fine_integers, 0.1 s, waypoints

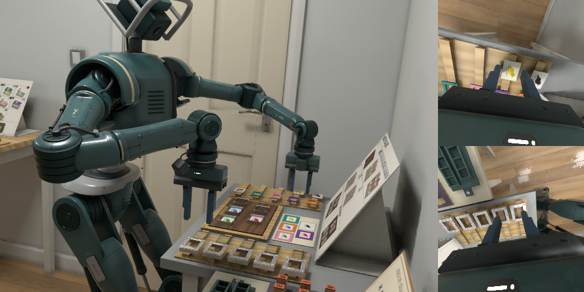R 354 -296 910, 0 -1 -100, -100 -1 0, 43. L 523 270 830, 0 2 -100, 100 -1 0, 43. Base. Camera 648 -1158 1282, -28 93 -22, 95 30 6
35411,-29631,91026,22269,-22030,56,4300,52281,27028,82974,-22180,-22057,-128,4313,0,0,0

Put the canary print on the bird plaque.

35378,-29570,91039,22230,-22149,11,4300,52261,27053,82576,-22203,-22049,-29,4313,63,-41,0
